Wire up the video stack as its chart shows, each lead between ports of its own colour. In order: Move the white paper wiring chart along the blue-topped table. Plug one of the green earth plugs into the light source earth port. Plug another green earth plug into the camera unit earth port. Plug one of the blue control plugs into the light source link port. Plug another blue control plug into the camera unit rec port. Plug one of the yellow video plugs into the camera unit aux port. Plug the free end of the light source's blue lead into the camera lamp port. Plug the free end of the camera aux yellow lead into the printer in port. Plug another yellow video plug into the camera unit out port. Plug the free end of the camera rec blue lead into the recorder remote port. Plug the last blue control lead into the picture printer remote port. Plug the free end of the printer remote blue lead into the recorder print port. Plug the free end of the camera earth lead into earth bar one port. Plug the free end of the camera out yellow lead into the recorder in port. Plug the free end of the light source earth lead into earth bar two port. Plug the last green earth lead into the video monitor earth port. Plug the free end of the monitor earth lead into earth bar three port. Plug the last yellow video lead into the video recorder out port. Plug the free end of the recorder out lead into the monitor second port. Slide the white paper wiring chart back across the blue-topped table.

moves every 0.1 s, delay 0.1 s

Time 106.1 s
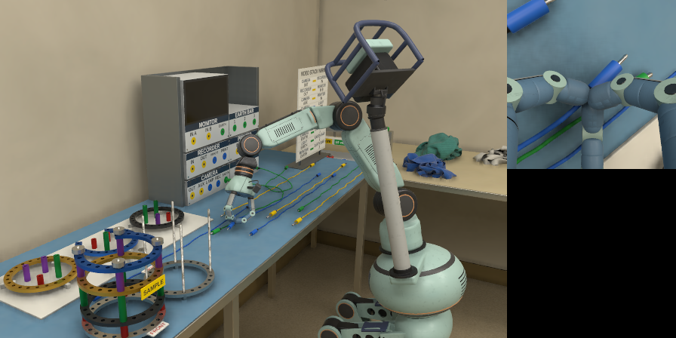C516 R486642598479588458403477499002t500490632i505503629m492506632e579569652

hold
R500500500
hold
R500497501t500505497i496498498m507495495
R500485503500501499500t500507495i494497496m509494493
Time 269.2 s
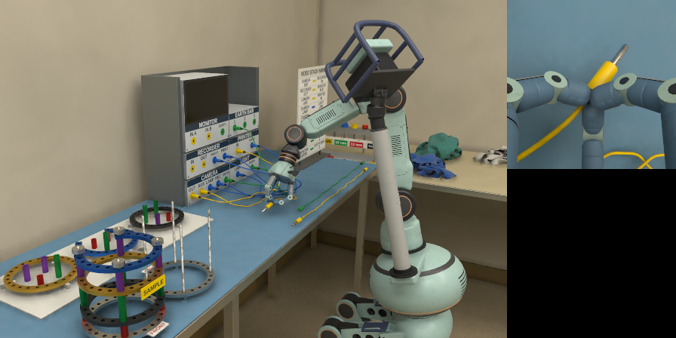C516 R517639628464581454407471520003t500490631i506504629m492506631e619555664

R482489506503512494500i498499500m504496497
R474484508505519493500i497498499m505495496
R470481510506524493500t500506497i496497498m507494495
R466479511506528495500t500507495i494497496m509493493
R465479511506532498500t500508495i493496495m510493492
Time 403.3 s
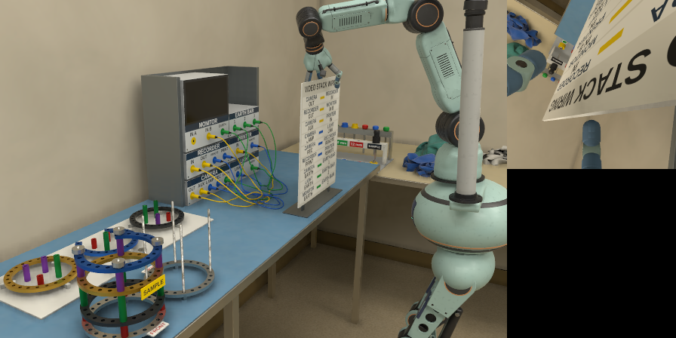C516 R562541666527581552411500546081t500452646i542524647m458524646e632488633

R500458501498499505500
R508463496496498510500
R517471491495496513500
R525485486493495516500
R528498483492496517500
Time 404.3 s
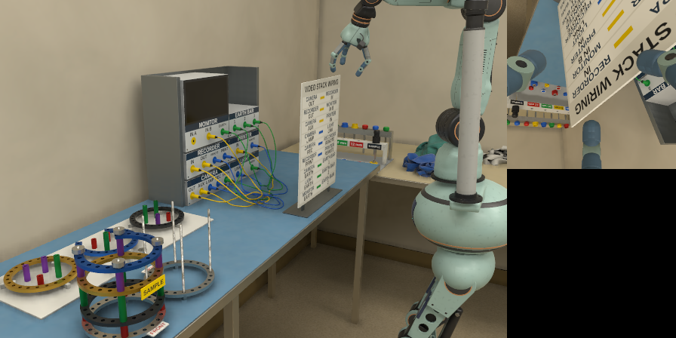C516 R579529655477591533416464541081t500452646i542524647m458524646e677480633

R500554501497498508500
R496558503498498506500
R496559503497499506500
R496557503496499506500
R497553503496500505500
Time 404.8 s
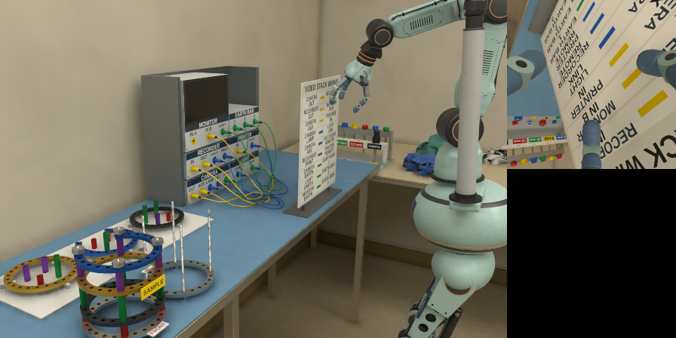C516 R578559655463589527421455542081t500452646i542524647m458524646e686482631

R497542502497500503500
R498529501498500502500
R499516501498500501500
hold
hold
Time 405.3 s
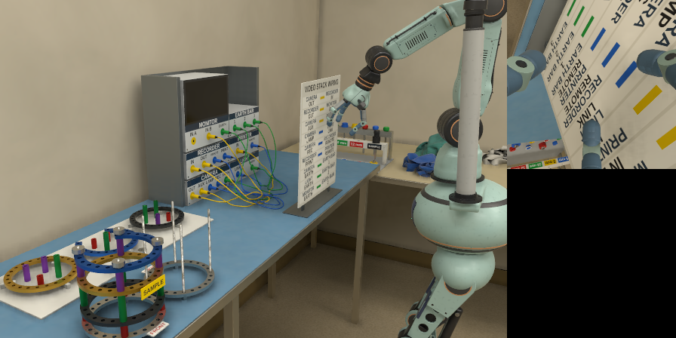C516 R577576656459588523423453544081t500452646i542524647m458524646e679481631

hold
R500502500
R501506499e499504501
R501511499e500509501
R502516499500500499500e500516501
R502518499e501521501
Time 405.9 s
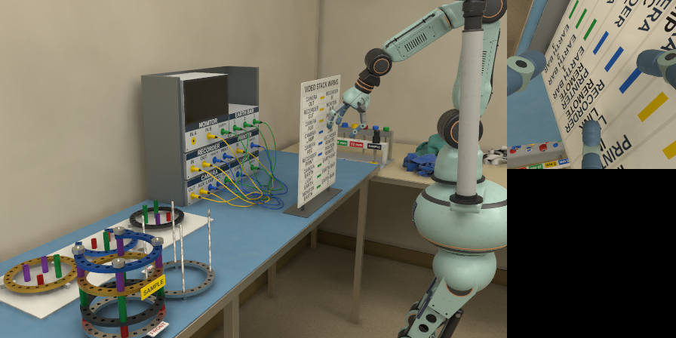C516 R577579656460589523423454544081t500452646i542524647m458524646e678482631

R500522500e501523501
R498524501e499523501
R498524501e500522501
R499521500e501522500
R500518500500500501500e502521500
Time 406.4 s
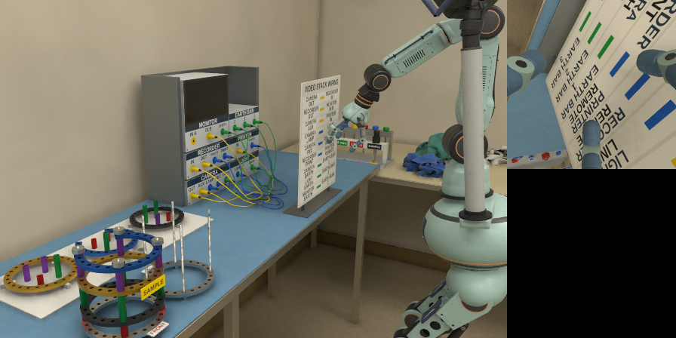C516 R577592656460589523423454544081t500452646i542524647m458524646e678494631

R500518500e502521500
R499518501e501520500
R499518500e501520500
R499519500e500520501
R500520500e499520501
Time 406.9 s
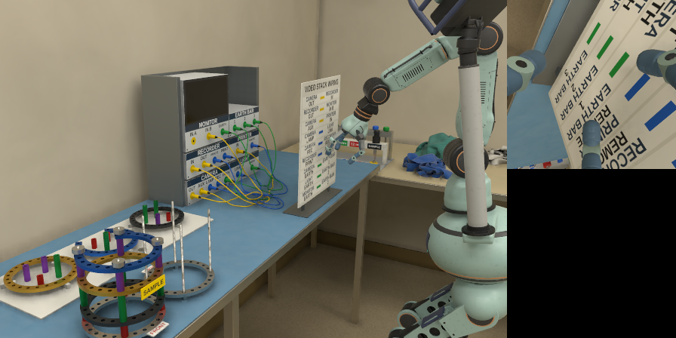C516 R577602656460589523423454544081t500452646i542524647m458524646e678506631

R500520500e500519501
R500521500e500520501
R500521501e499520501
R500520501e499519501
R499520500e499519502
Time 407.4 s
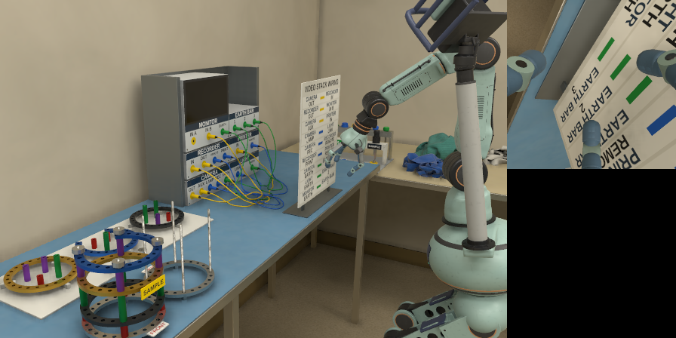C516 R577613656460589523423454544081t500452646i542524647m458524646e678517632

R499520500e500520502
R500520500e500521502
R500521500e500521502
R500521500e500521503
R500520500e501521503
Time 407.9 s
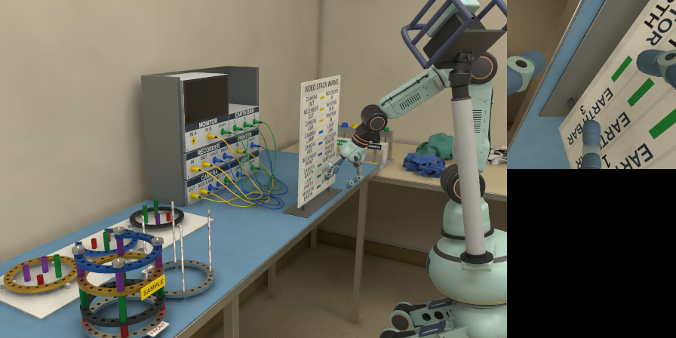C516 R577625656460589523423454544081t500452646i542524647m458524646e678528633

R500518500e503522503
R500514500e506523503
R500509500e505517503
hold
R500501500
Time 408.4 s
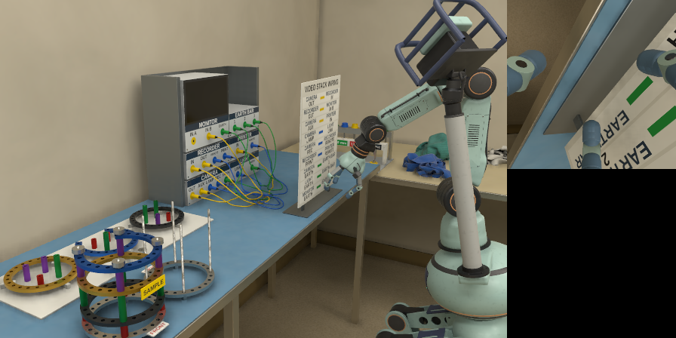C516 R577633656459588523423453544081t500452646i542524647m458524646e680540634

hold
hold
hold
R497505500
R494510501501500501500
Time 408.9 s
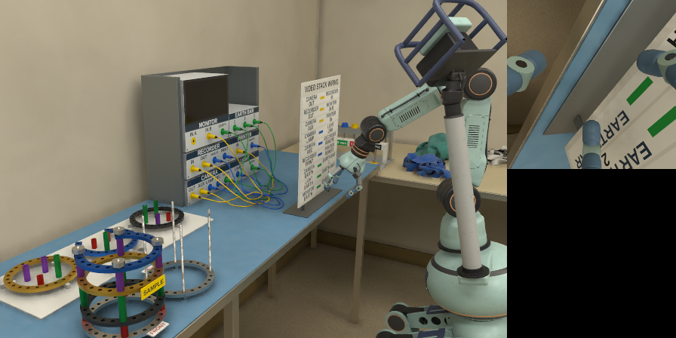C516 R577633656459589523423454544081t500452646i542524647m458524646e680540634

R491512504
R489511506500500500500
R489509506
R490507506
R491503505
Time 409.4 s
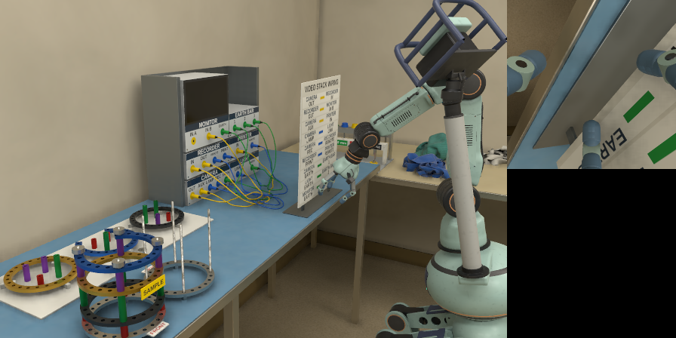C516 R571639658459588523423453544081t500452646i542524647m458524646e672539635

R493501504
R493500504
R492500505
R490500506
R488501507m499504501
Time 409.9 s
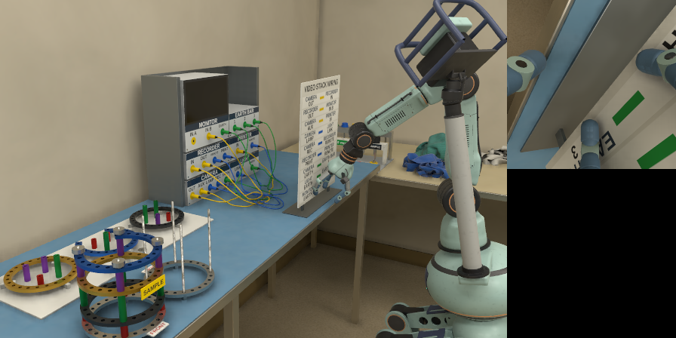C516 R567639661459588523423453544080t500452646i542523647m458522646e667540635

R485501508i501504500m499507501
R484501509i501506500m499510501
R483500510i501508500m499511501
R482500510i502508500m498510500
R482500510m498506499
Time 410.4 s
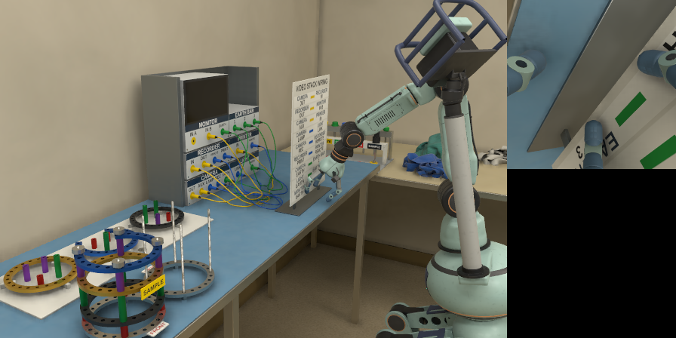C516 R560639665459588523423453544083t500452646i542526647m458528647e660541637

R482500510
R482500511
R482501511
R482501511i499496500m501489500
R481500511i499494500m502484499
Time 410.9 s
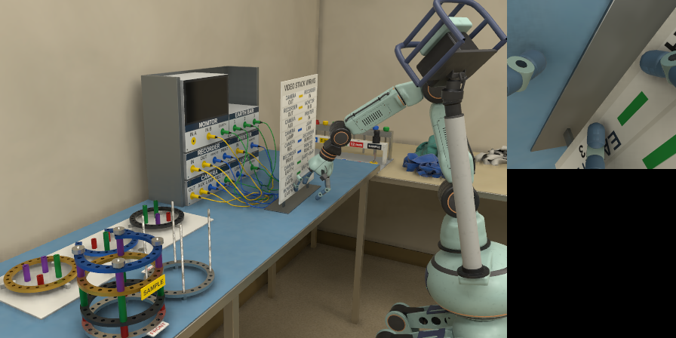C516 R551639671459588523423453543085t500452646i543526646m457530646e651543639

R481500511i498494500m502482499
R482501510i498503501m501496500
R483501509i499514502m500506501
R486501509i503519502m500512501
R489500507i506521500m498519500
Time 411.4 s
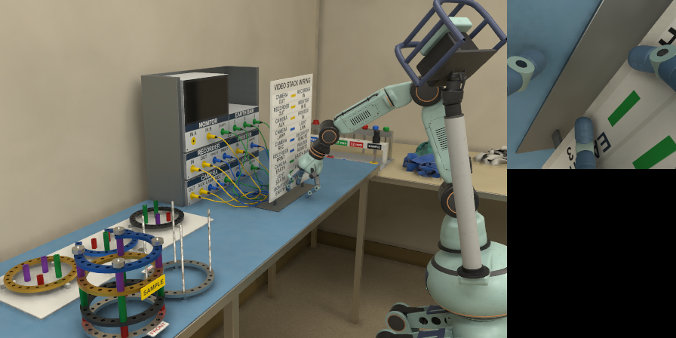C516 R542639675459588523423453543076t500452646i541519647m459517646e643545641

R492500505i507522498m496520499
Rm495520498
Ri504509498m495512499
R498499501i501496499m496501500
Ri499488499m497488501
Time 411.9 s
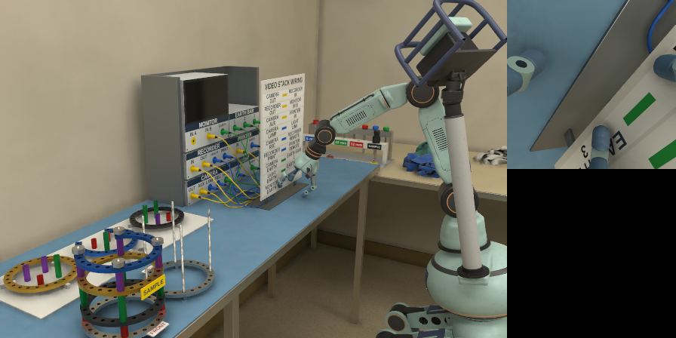C516 R539639677459588523423453544094t500452646i546538646m457536646e640547642

Rm501482501
Rm502482500
R500500500m503495500
R497500501m502503500
R494500503m502506500
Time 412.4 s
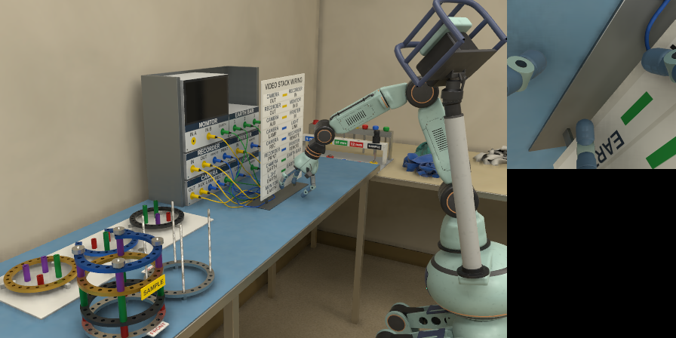C516 R539639677459588523423453544083t500452646i545526645m457519647e640547642

R491500506m501504500
R488500507
R486500508m500502500
R484501509m500506500
R483501510m500510500
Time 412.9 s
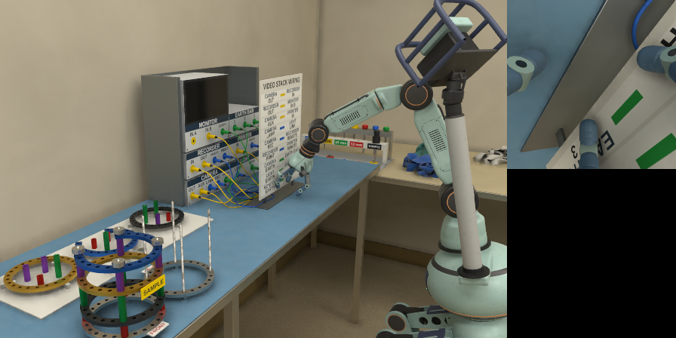C516 R533639680459588523423453543081t500452646i544521645m458521646e636549643

R483501509m500513500
R483501509m500514500
R484500509m499511500
R484500509m499507500
R485500509
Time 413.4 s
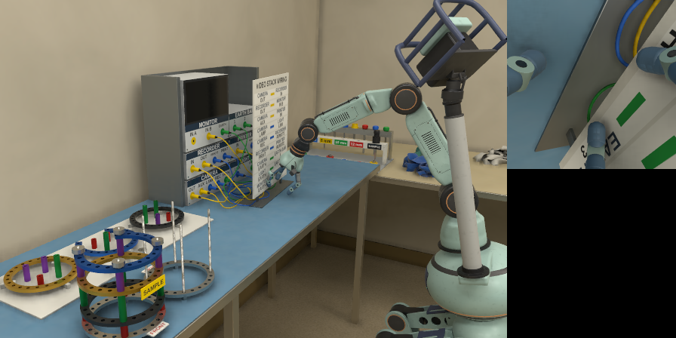C516 R525639685459588523423453544083t500452646i544522645m458530647e629553646

R487500508m499491500
R488500507m499486499
R489501506m499483498
R490501505m500497500
R492501504m501505501
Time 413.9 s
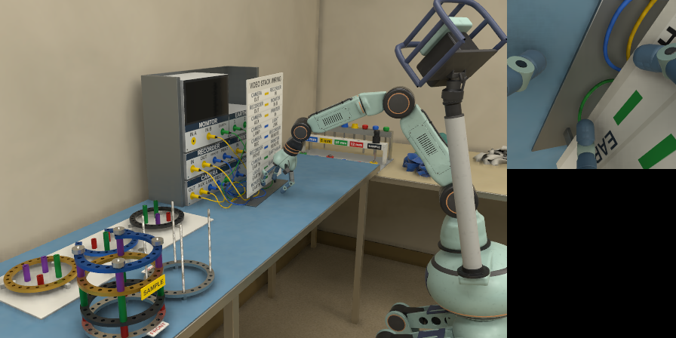C516 R520639688459588523423453543079t500452646i544519644m457516645e624556648

R494501504m501508501
R496501503
hold
Rm500501500
hold
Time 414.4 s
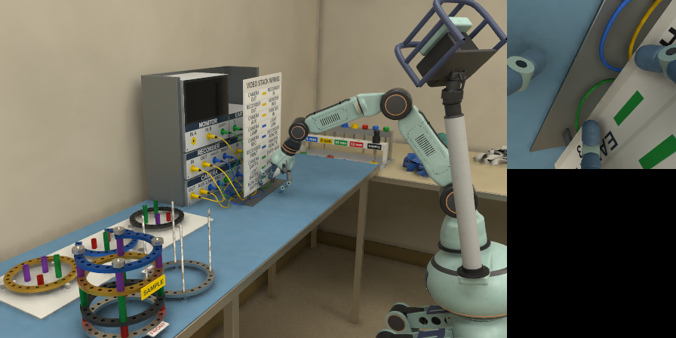C516 R518639689459588523423453543081t500452646i544520645m458524647e622558648

hold
hold
hold
R497500501500502500500
R495500501
R494500502500502500500
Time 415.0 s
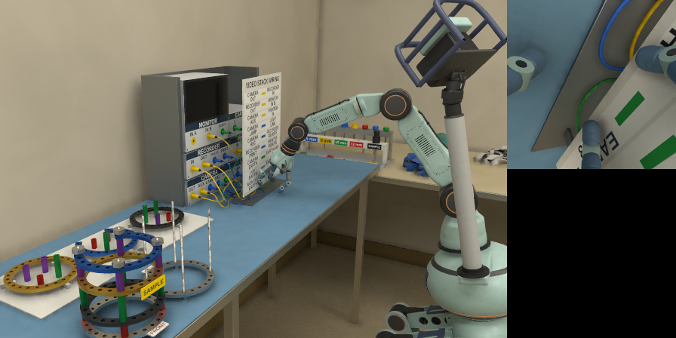C516 R518639689459588523423453544081t500452646i544520645m458524647e622558649

R494500502500503500500
R494501502
R494501502500502500500
R496501502
hold
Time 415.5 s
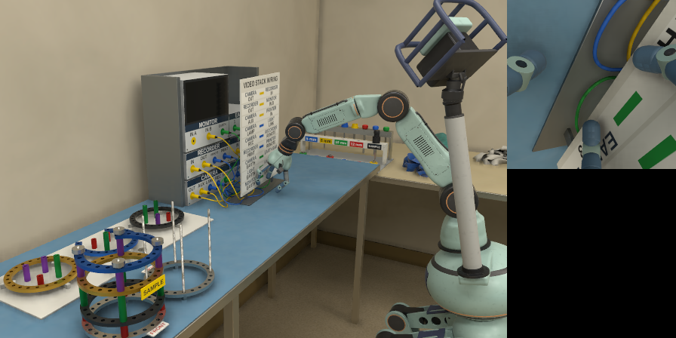C516 R515639690460588524425453546080t500452646i543519644m458524647e620559649

hold
hold
hold
hold
hold
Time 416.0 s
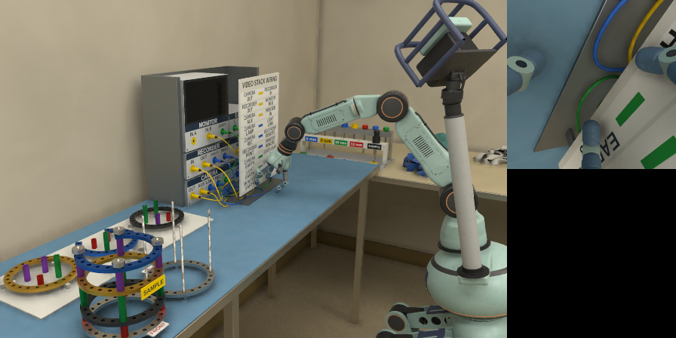C516 R515639690460588524425453546081t500452646i543521645m458524647e619560649

hold
R501500499
R503500498
R505499497
R507499495i501500500
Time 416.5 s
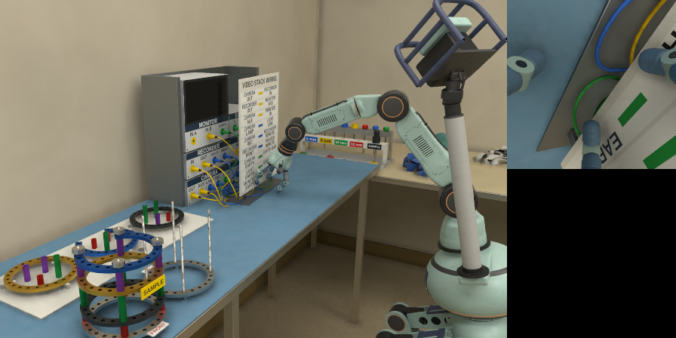C516 R516639690460588525425453546082t500452646i544525645m458524647e620559649

R510499494
R512498494
R513495493
R512495493
R508497495
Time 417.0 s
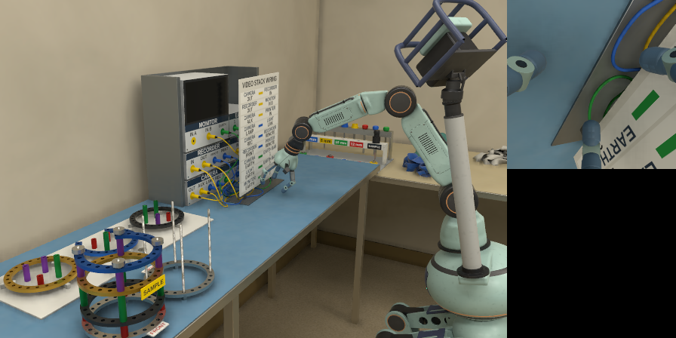C516 R522638686460588525425453546082t500452646i545524645m458524647e625555647

hold
hold
hold
R511492494
R524483486
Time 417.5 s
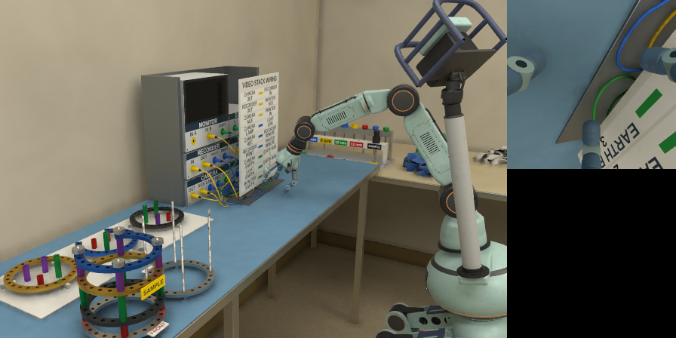C516 R524637685460588525425453547082t500452646i545524645m458524647e627554646

R532475481
R534471480
R534467481500500499500
R535464480
R534462480
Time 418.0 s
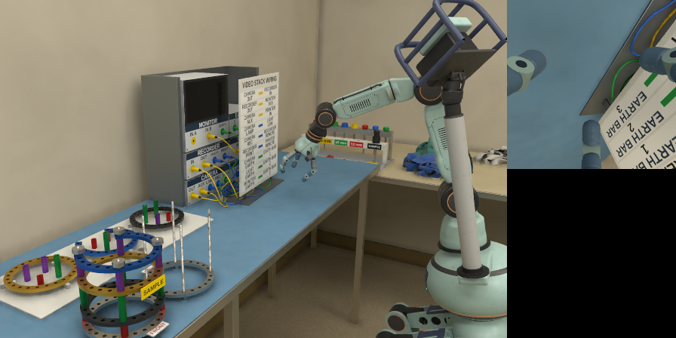C516 R542621675460588525425453546082t500452646i545524645m458524647e646544640

R531462482
R526468485
R518478490
R509488495500500500500
hold
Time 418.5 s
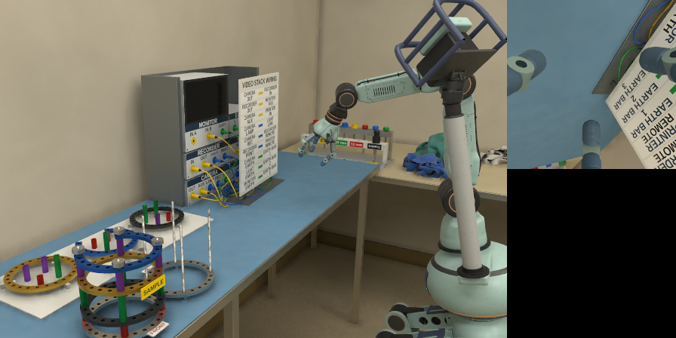C516 R556605667460588525425453546082t500452646i545524645m458524647e665540636

hold
hold
hold
hold
hold
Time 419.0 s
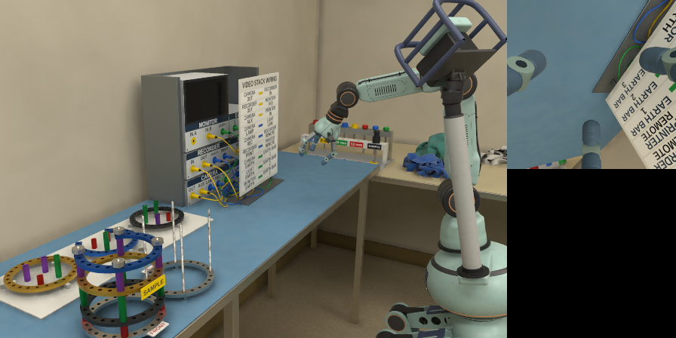C516 R556605667460588525425453546082t500452646i545524645m458524647e666540636

hold
hold
hold
hold
hold
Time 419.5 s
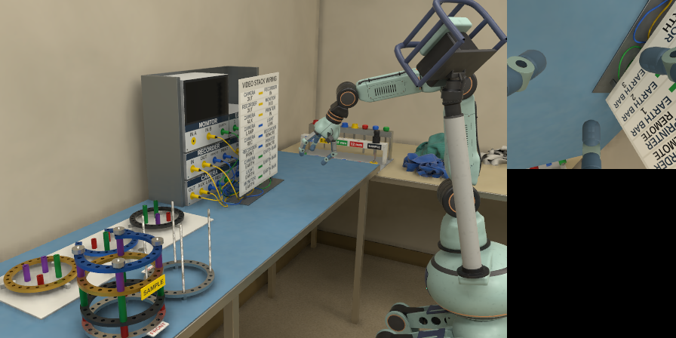C516 R556605667460588525425453546082t500452646i545524645m458524647e666540636

done
